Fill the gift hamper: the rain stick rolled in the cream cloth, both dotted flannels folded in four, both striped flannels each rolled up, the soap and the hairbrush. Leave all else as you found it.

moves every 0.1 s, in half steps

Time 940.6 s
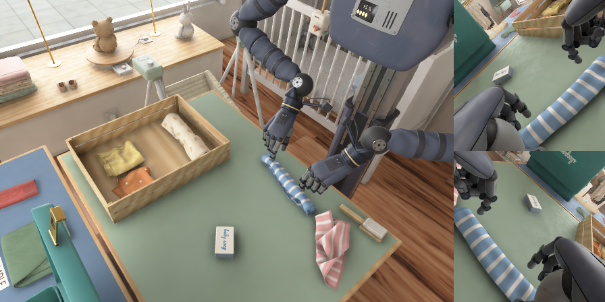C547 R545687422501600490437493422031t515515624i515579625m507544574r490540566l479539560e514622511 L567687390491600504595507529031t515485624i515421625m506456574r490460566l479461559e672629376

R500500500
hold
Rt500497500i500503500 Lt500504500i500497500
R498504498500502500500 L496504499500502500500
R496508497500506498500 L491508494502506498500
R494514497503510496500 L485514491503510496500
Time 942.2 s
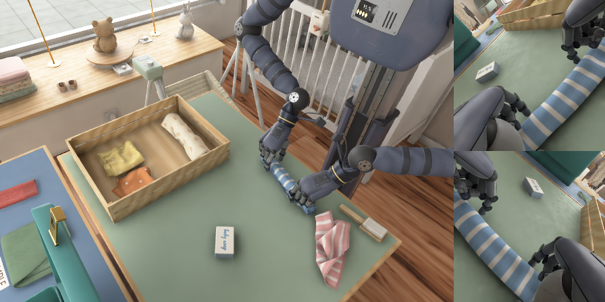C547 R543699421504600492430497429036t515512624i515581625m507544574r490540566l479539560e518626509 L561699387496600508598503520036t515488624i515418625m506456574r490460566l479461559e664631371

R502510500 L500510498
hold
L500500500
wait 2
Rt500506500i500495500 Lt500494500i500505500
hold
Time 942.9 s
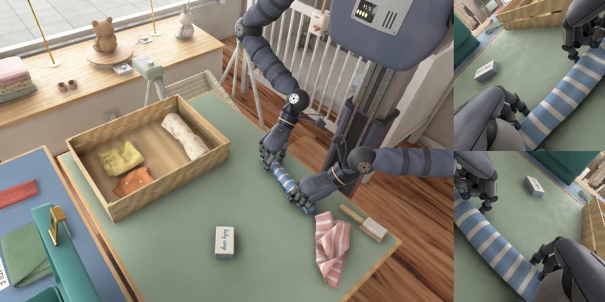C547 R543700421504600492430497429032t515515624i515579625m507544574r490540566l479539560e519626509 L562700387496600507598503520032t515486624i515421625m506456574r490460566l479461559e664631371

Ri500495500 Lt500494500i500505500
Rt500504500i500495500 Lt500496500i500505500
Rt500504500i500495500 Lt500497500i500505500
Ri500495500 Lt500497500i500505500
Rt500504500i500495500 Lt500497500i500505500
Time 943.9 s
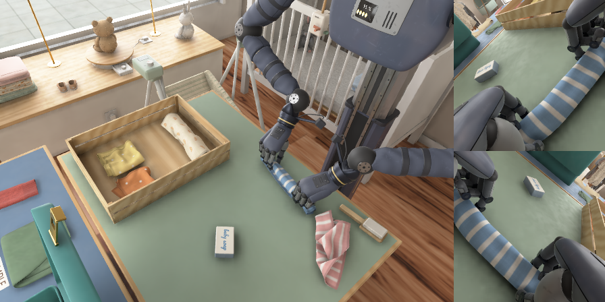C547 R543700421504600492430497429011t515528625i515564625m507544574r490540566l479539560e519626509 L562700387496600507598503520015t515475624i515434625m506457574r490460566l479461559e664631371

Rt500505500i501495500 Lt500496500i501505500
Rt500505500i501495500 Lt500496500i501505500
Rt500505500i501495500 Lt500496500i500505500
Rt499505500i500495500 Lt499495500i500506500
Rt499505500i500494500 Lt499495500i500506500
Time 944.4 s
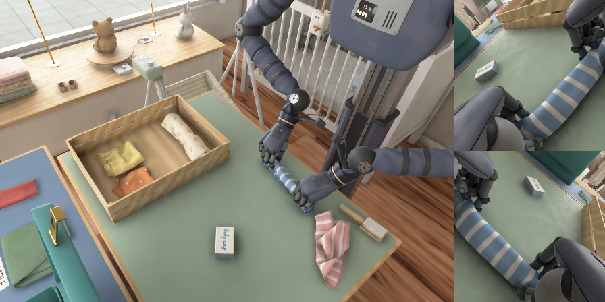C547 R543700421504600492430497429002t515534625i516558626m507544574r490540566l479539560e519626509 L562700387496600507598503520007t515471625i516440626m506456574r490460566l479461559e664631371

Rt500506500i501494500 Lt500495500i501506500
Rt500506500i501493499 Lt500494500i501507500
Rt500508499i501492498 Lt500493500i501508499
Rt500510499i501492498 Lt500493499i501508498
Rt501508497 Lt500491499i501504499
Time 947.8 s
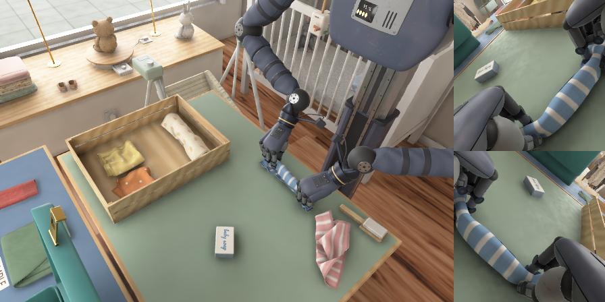C547 R543700421504600492430497429000t516538626i520553626m507545563r490543556l478542551e519626509 L562699387496600507598503520000t515467626i516448626m506455563r490457556l478458551e664631371

R498494500i499481492 L500496500t501480493i503517493
R500488498 L500490500
R500486500t500520493 L500486500
R500482500 L500482500
R500478500 L500478500
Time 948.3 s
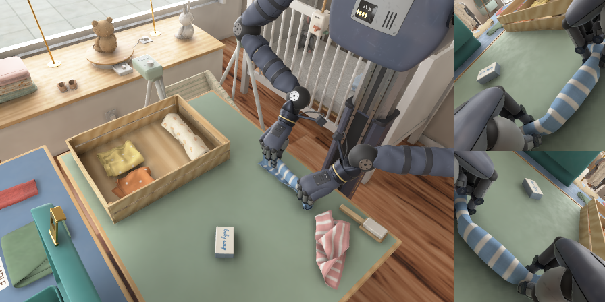C547 R543696421504600492430497429000t516538626i520553626m507545563r490543556l478542551e518625509 L562697387496600507598503521000t516466625i519448626m506455563r490457556l478458551e664631370

R500474500 L500474500
R498472500 L498472500
R496472497500498502500 L496470497500500502500
R494470497497498504500 L495468495497500504500
R493466495497498506500e488492498 L495466495497498506500
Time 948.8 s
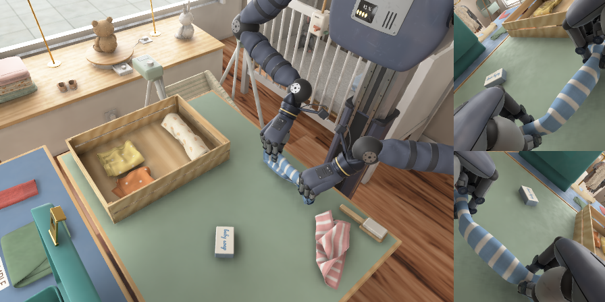C547 R542689421502600491431496428000t516538626i520553626m507545563r490543556l478542551e516624510 L561689386494600507598504521000t516466625i519448626m506455563r490457556l478458551e665630369

R489464492497498508500 L493466495497498506500
R487466492497498508500 L491466494497498508500e501496494
R487466492497498506500 L487466492495498507500
R484466487497496506500 L487466490495496505500
R480466485495496505500 L486466490497496506500
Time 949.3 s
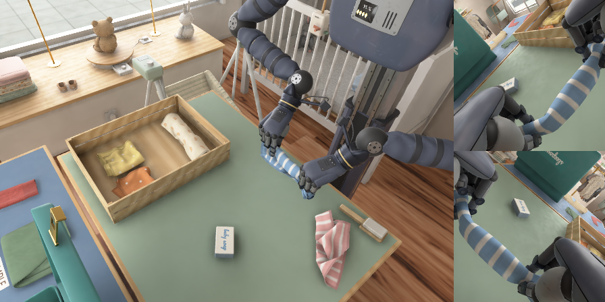C547 R539680418497599489433489427000t516538626i520554626m507545563r490543556l478542551e513622509 L558680384488599503597511523000t516465625i519448626m506455563r490457556l478458551e665630368

R475468482495494507500 L482468487497494508500
R473468481495494507500 L480468485495494507500
R473470479497494508500 L480470485495494505500
R473474479497494506500 L480472485497494506500
R478480484497494504500e479486492 L486480488497494506500
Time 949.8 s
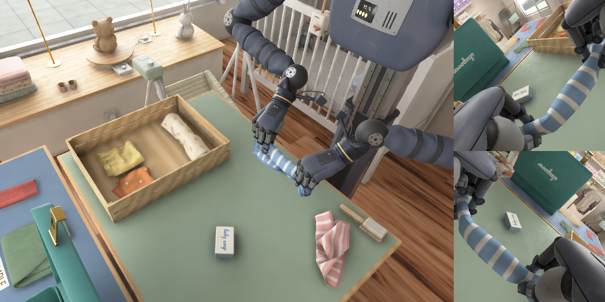C547 R532672413492598484437483424000t516538626i520554627m507545563r490543556l478542551e509619508 L553672380483598499595517527000t516465625i519448626m506455563r490457556l478458551e663631369

R484484489497494504500 L489486492497494504500
L494492497
R498498498
R500500500
hold
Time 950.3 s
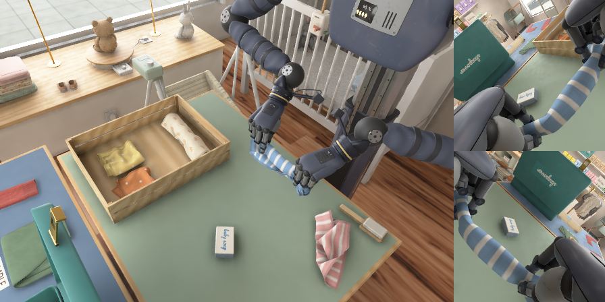C547 R529670411490598483440481423000t516538626i520554627m507545563r490543556l478542551e506617507 L551670379481598497594519530000t516465625i519448626m506455563r490457556l478458551e662632370

hold
R490496498 L490496498
R478492496500498500500 L480490499500498502500
R464486496500496500500 L470486499500496502500
R452480494500494500500 L462482500500494500500
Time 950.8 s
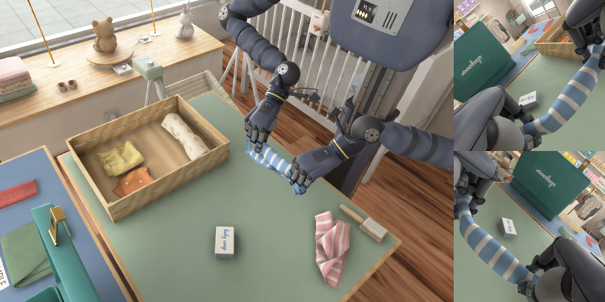C547 R525668411491598483441481422000t516538626i520554627m507545563r490543556l478542551e504615508 L548668378480598497593520531000t516465625i519448626m506455563r490457556l478458551e659633371

R446478493500494500500 L451478500500494500500
R440476492498492500500 L447476499500494500500
R439474492498492502500 L445476499500492500500
R439474492500494502500e470456507 L445476499498492500500
R439476492500494500500 L447474499498492502500
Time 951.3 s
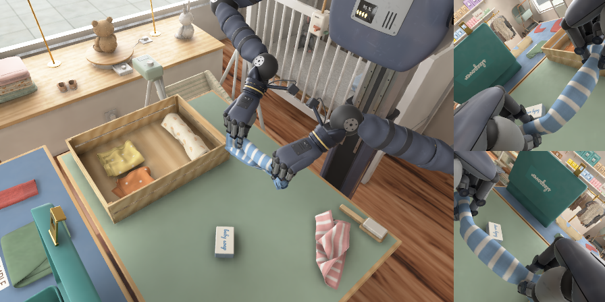C547 R510662408491598482446480418000t516538626i520554627m507545563r490543556l478542551e497604511 L534662378481598495591520537000t516465625i519448626m506455563r490457556l478458551e643638374

R439476492500492500500 L447474499500494502500
R440474492500492500500 L447476499500494500500e437502504
R440474492498492500500 L445476499500492500500e433496487
R439474492498492502500 L445474499500492502500e432488469
R439476492500494502500 L446474497500492502500e433480463
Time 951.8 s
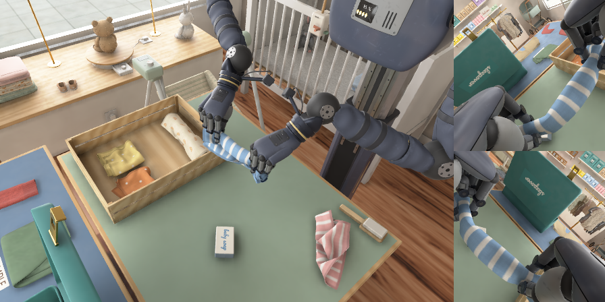C547 R494655406492598481452479415000t516538626i520554627m507545563r490543556l478542551e491594513 L520655378480598493588520543000t516465625i519448626m506455563r490457556l478458551e626638372

R439474492500494500500 L448474497500494500500e435482479
R440474492500492500500 L448476497500494500500e437488500
R440474492500492502500 L447476499500494500500e440490510
R439474492500492502500 L445474499500492502500e441486513
R439476492498492500500 L447474499498492502500
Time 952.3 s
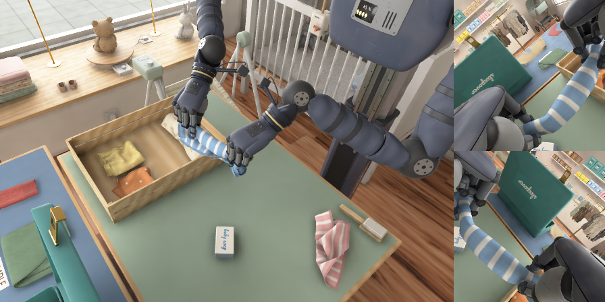C547 R477648404493598480458479412000t516538626i520554627m507545563r490543556l478542551e487586513 L505649377481598492585521548000t515465625i519448626m506455563r490457556l478458551e609634371

R440476492498494500500 L447476499498492502500
R440474492500494500500 L447476499500494500500
R439474492500492500500 L445474499500494500500e441472498
R439474492500492502500 L445474499500492502500e441460478
R441476490500492502500 L448474497500492502500e440452468
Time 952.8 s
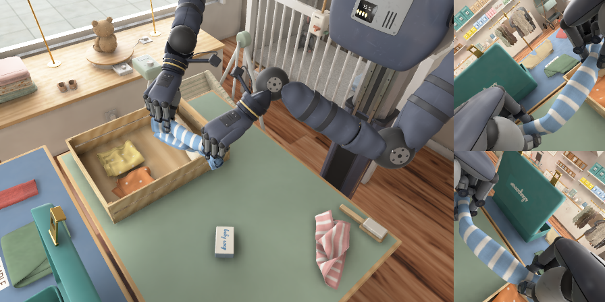C547 R463642402494598479463478410000t516538626i520554627m507545563r490543556l478542551e484578510 L492643377481598490582521553000t515465625i519448626m506455563r490457556l478458551e594627372

R441476490500494500500 L448474497500494502500e440448468
R440476492500494500500 L447476499500494500500e441444474
R444476493500494500500 L452478498500492500500e446446481
R450480494500494502500 L458478499e455452489
R462484496500494502500 L467482501500496502500e466462494
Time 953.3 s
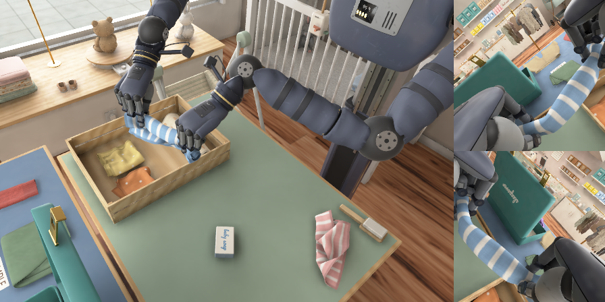C547 R446636399495598479469478407000t516538626i520554627m507545563r490543556l478542551e481573504 L478636376481598488578522559000t515465625i519448626m506455563r490457556l478458551e579613365

R474486498 L478488498500496502500e476472498
R488492498500498500500 L488494500
hold
hold
hold
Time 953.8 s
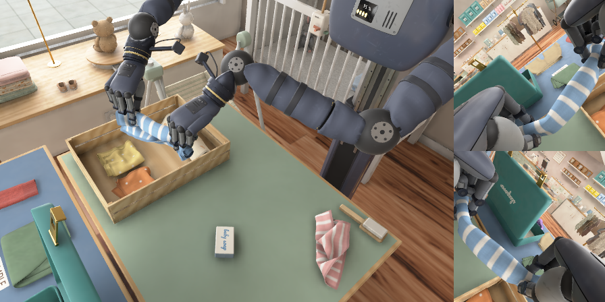C547 R442634399495598478471478407000t516538626i520554627m507545563r490543556l478542551e481573502 L474635376481597488577522560000t515465625i519448626m506455563r490457556l478458551e576609365

B500500496
B500500484
R500500500 B500500466
R499500506 L499498504 B500500449
R498500510498500500500 L499498508 B500500438
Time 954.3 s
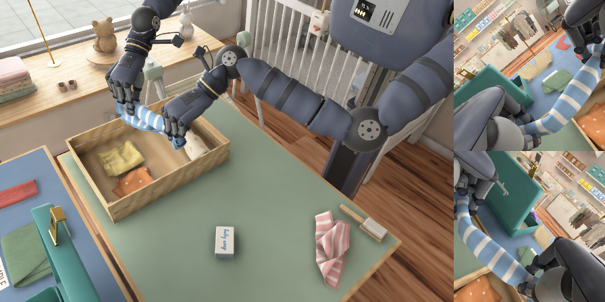C547 R438634413493598479463478410000t516538626i520554627m507545563r490543556l478542551e486573513 L468635387480597490582522553000t515465625i519448626m506455563r490457556l478458551e569610369

R499500508 B500500435
B500500441
B500500453
B500500469
R501498492
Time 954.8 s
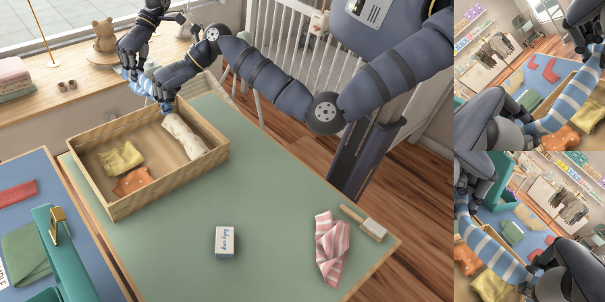C547 R434634448489597480446477419000t516538626i520554627m507545563r490543556l478542551e500573537 L459635417478597494590523536000t515465625i519448626m506455563r490457556l478458551e553609378

R501500492 L501500494
hold
hold
R500498500
hold
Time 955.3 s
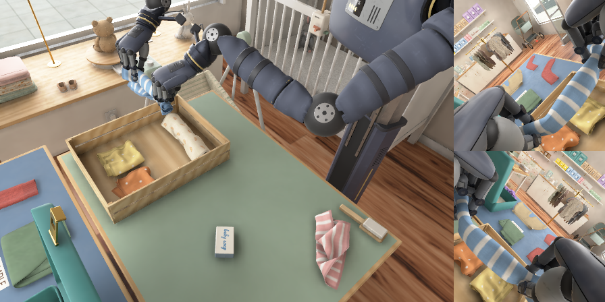C547 R434634447489597480446477419000t516538626i520554627m507545563r490543556l478542551e500573536 L459635417478597494590523536000t515465625i519448626m506455563r490457556l478458551e554610378

hold
L500500498
hold
hold
hold
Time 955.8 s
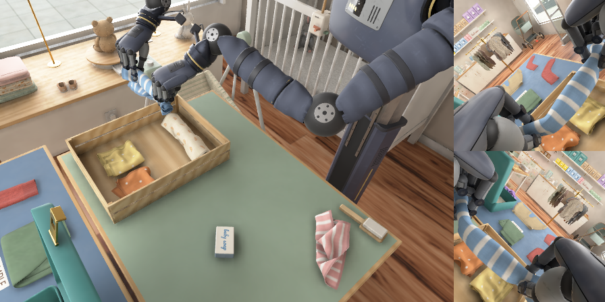C547 R434634447489597480446477419000t516538626i520554627m507545563r490543556l478542551e500573536 L459635416478597494590523536000t515465625i519448626m506455563r490457556l478458551e554610378

R500504500 L500504500
R500512500e500514500 L500512500e500514500
R500526500e500528500 L500526500e500528500
R500538500e500538500 L500538500e500540500
R500548500e500544500 L500548500e502544500
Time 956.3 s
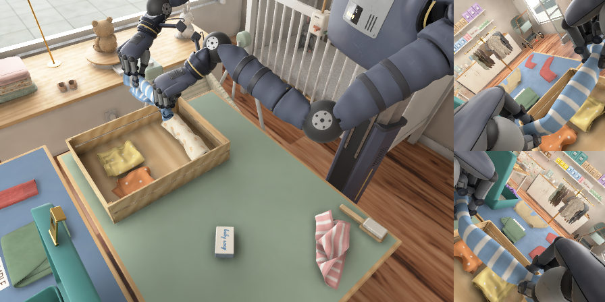C547 R434641447489597480446478419000t516538626i520554627m507545563r490543556l478542551e500578536 L459641417478597494590523536000t515465625i519448626m506455563r490457556l478458551e554615378

R500552500e500548498 L500552500e502546500
R500550500e500546498 L500550500e502546500
R502544500e500544500 L502544500e500544500
R502542498e500544500 L502542500e500544500
R500540500e500544500 L500540498e500542500
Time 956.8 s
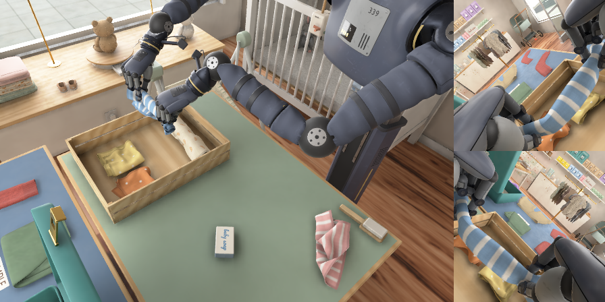C547 R434654447489597480446477419000t516538626i520554627m507545563r490543556l478542551e500590536 L459654417478597494590523536000t515465625i519448626m506455563r490457556l478458551e554627378

R500540500e500542500 L500540498e500542500
R500540500e500540500 L500540500e500542500
R502542500e500542500 L502542500e500542500
R500540500e500540500 L502540500e500540500
R500540500e500540500 L500540500e500540500
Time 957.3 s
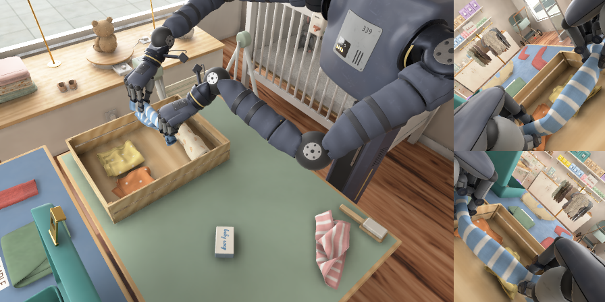C547 R434665447489597480446477419000t516538626i520554627m507545563r490543556l478542551e500601536 L459665417478597494590523536000t515465625i519448626m506455563r490457556l478458551e554638378

R500540500e500540500 L500540500e498540500
R502536498e500540502 L500536500e498540500
R500526498e500536502 L500526500e496536497
R500514500 L500514500e496522499
hold
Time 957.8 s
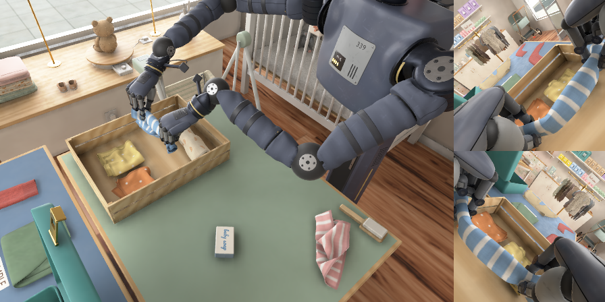C547 R434672447489597480446478419000t516538626i520554627m507545563r490543556l478542551e500611536 L459672417478597494590522536000t515465625i519448626m506455563r490457556l478458551e553647378

hold
hold
hold
hold
R500508500 L500508500
R500514500500500502500 L500514500498500502500e499496492
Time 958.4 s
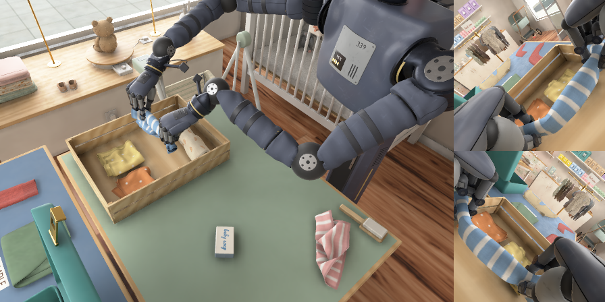C547 R434672447489597480446477419000t516538626i520554627m507545563r490543556l478542551e500611536 L458673417478597494590523536000t515465625i519448626m506455563r490457556l478458551e554647378

R498524500498500502500 L500524500e496490485
R496530501497500504500 L500528500498500502500e497488483
R498536502 L500534502500500502500e496488487
R498536502498500502500 L498534502500500502500e494488489
R500534502 L500534500500500502500e494488489
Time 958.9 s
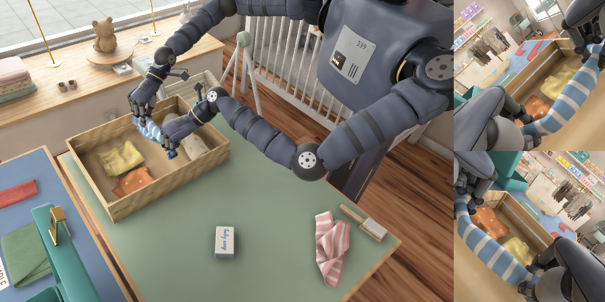C547 R433680447487597479447475419000t516538626i520554627m507545563r490543556l478542551e500615535 L458680417476597492590525536000t515465625i519448626m506455563r490457556l478458551e552644375

R500530500 L500530500e493488491
R500528502 L500526500e495490495
R502526502 L502526502e496494499
R504524503502500500500 L506524503500500498500e496496499
R506522503502500498500 L507520505503500496500e496496499
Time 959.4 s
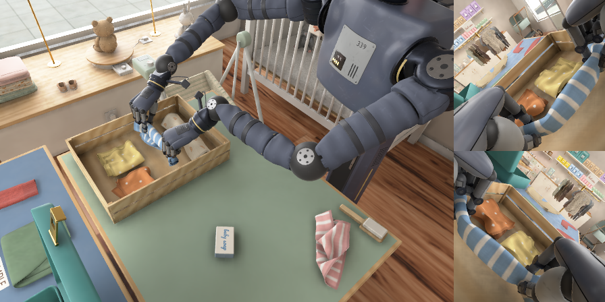C547 R433687448487597479447475419000t516538626i520554627m507545563r490543556l478542551e501618534 L458688417476597492590525536000t515465625i519448626m506455563r490457556l478458551e551642374

R507520505503500496500 L507518505503500496500e496494499
R509516506505500495500 L507518505505500495500e496492497
R509514506507500493500 L509516506508500491500e496492497
R509512508508500489500 L509512506508500489500e494490497
R509512508510500486500 L509510508510500487500e491484494
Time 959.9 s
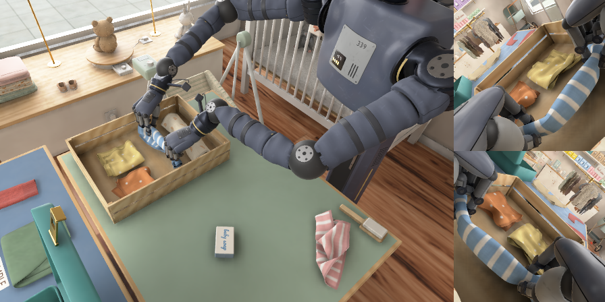C547 R436692450493598483445482418000t516538626i520554627m507545563r490543556l478542551e500619533 L461692419482598497591517537000t515465625i519448626m506455563r490457556l478458551e550640373

R509510508513500484500 L509510508513500484500e487480494
R507508505513500484500 L509510506513500484500e489480494
R507508505513498484500 L507506505513500484500e492484497
R507506505512498486500 L507506505512500486500e496490497
R507504505512500486500 L507504505510500486500
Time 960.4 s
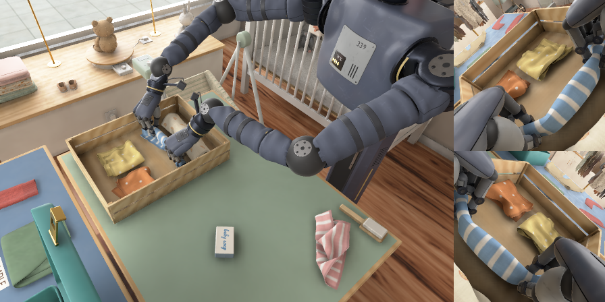C547 R438695452507600495445500417000t516538626i520554626m507545563r490543556l478542551e498618529 L463695421496600508592500538000t515465625i519448626m506455563r490457556l478458551e548636372

R506504503512500486500 L506504503510500486500
R506506503510500486500 L505504505512500486500e494490501
R506504503510500486500 L505506505512500486500
R506504503512500486500 L504504503510502486500e492484501
R504504503512500486500 L504502503510502486500
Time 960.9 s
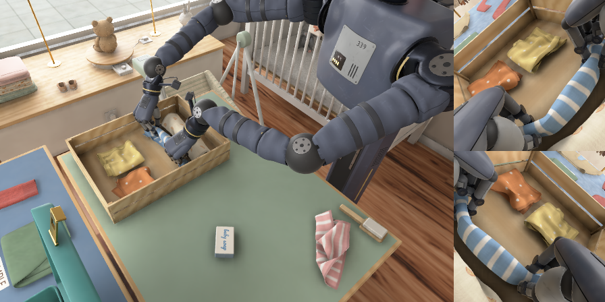C547 R440696453520598505446516418000t516538626i520553626m507545563r490543556l478542551e495617523 L465696423509598519591484537000t515465625i519448626m506455563r490457556l478458551e546634372

R502504502512500486500 L502502500510500486500e492484501
R500502502512500486500 L504504501513500484500
R500502500510500486500 L502502500512500486500e493488505
R502502500510500486500 L500502500510500486500
R502502500512500486500 L500502498510500486500
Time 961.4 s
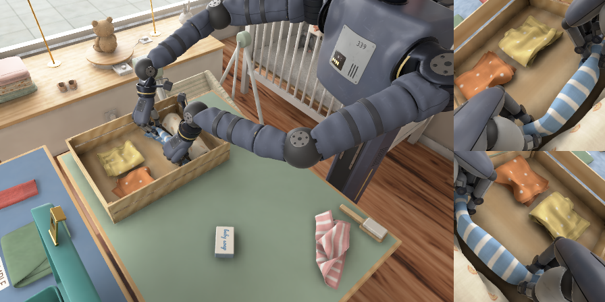C547 R441696454532594514448530420000t516538626i520553626m507545563r490543556l478542551e493617515 L466696423521594528589470535000t515465625i519448626m506455563r490457556l478458551e545630374

R498502498512500486500 L500504500512500486500
R496502497512500486500 L498502498512500486500e492490513
R497502495510500487500 L497502495510500487500
R497502495510500489500 L495500495508500489500
R496500497508500491500 L496500497508500491500
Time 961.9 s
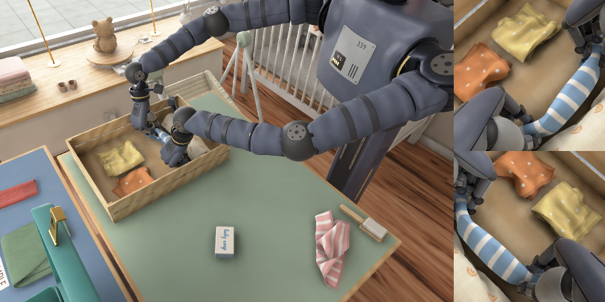C547 R441697454544586524453545424000t516538626i520553626m507545563r490543556l478542551e491618503 L466697423533586538584455531000t515465625i519448626m506455563r490457556l478458551e543629378

R496500497505500495500 L496500497505500493500
R498500498503500496500
hold
hold
R500498500500500502500 L500498500t502482494
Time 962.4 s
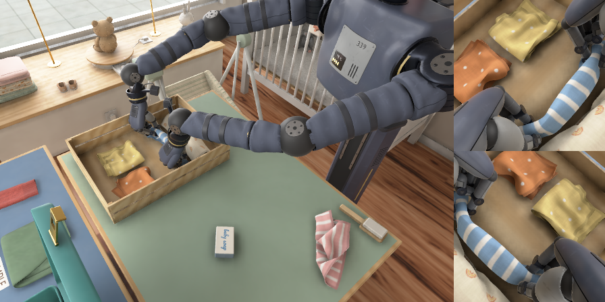C547 R441697453547584526455549425000t516538626i520553626m507545563r490543556l478542551e491619498 L466697423536584540582451530000t515465625i519448626m506455563r490457556l478458551e542628380

R500498500498500502500t500513495i498488495m500499502r500499502l500499501 L500496500500500502500t501488496i499510496m500500502r500501502l500501501e497494491
R500496500497500504500t500499498i497503499m500499506r500499503l500499503 L500496500497500504500t500500498i497495499m500501506r500502507l501502505
Rt500489498i497514499m500498508r500498508l501498507 Lt501508499i497485499m500503509r500502506l501503506
R500496502498500502500t501488499i498516499m500499508r500498507l501499504 L502498500t501510500i498484499m500501508l501502506
R502498500498500502500t500489500i498514500 L502498500498500502500t500510501i498487500m500501504r500500502
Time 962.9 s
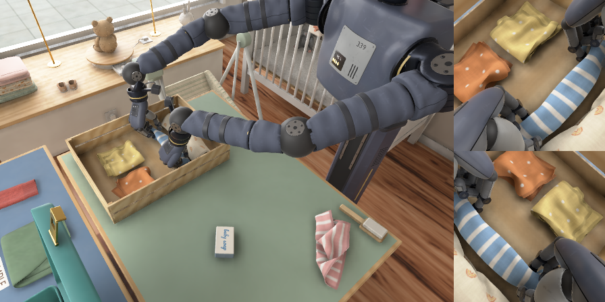C547 R441696453545586525454546425009t515529624i516564625m507543571r490541563l478540557e491618501 L465696423534585539583453530009t515471624i516436625m506458572r490460562l479461557e542628379

R502498500t500495500i499505500r500499503l500500502 L500496500497500504500t500504500i499495500m500499502r500500502
R500496500500500502500t500499500m499501502 L500496500m500499502r500500502l500500502
R500496500497500504500 L502496500500500502500i500501500r500500502
Rl501500501 L502498500498500502500r500500502
R502498500i500499500
